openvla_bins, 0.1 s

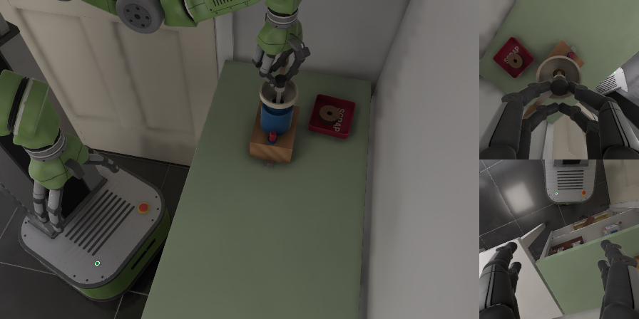R -299 60 772, 1 54 84, 53 -71 45, 126, tips 18 -74 147, 18 74 147, -18 74 147, -18 -74 147. L 83 -195 936, 0 54 84, -87 42 -27, 21, tips 19 18 147, 18 -19 147, -18 -7 142, -18 6 142. Base. Camera 918, 0 -54 -84

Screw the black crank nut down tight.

128 128 128 128 128 128 255 128 128 128 128 128 128 128 128 128 128 128 128 131 128 128 128 151 164 13 128 128 128 128 128 128 128 128 128 128 128 128 128 128 128
